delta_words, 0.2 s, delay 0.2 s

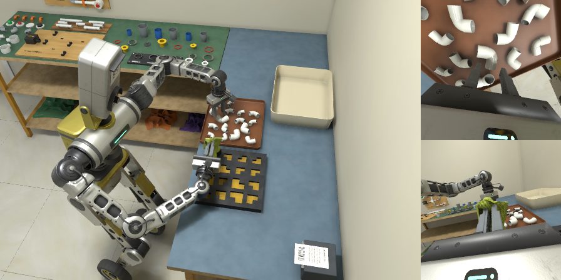R -17 1133 1040, 19 -21 96, 98 0 -19, 6. L 20 1231 1339, 0 100 0, -80 0 -61, 40. Base. Camera 1292, -1 73 68, 100 2 0

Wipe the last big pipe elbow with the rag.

R right 0 close 1 L right 15 up 9 near 2 cw 35 B500500500
